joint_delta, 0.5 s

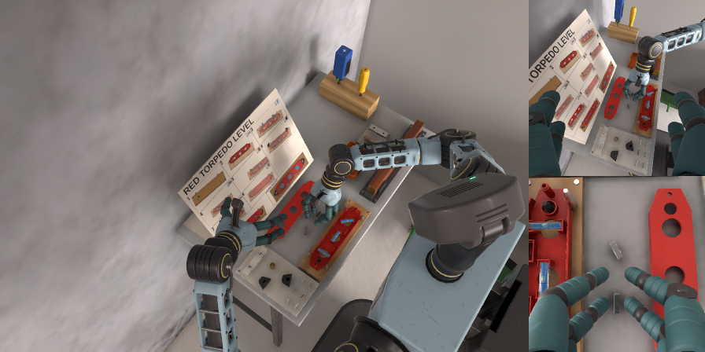R joints 18 47 -44 106 66 -69 38, 395 -144 832, 1 43 -90, 100 -1 0, 15, tips 19 -16 131, 19 16 131, -19 15 131, -19 -16 131. L joints 40 37 -17 122 -91 90 -103, 435 82 1181, 17 -76 -63, -96 -28 9, 112, tips 19 66 131, 19 -66 131, -19 -66 131, -19 66 131. Torso joints 769. Base. Camera 115 412 2204, 31 -37 -88, -80 -60 -3

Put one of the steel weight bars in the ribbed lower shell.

R497496497491496507494501t500500500i500500500m500500500r500500500 B500500500
